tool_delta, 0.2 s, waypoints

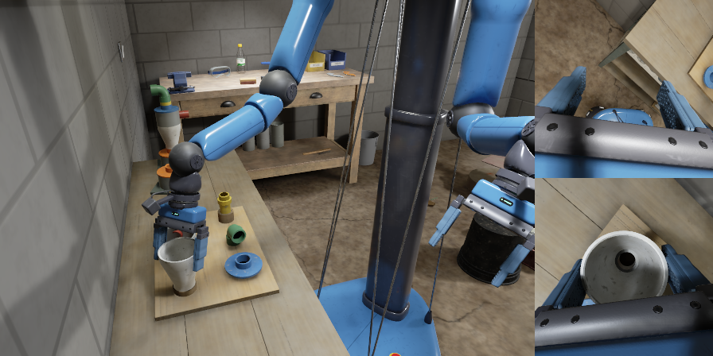R -211 512 640, -14 94 -31, -92 0 40, 94. L 314 387 469, -51 83 -23, -69 -25 68, 94. Base. Camera 615, -1 44 90, 100 3 0

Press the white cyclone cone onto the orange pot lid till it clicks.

R501500501500500500485 L500499501 B500500500
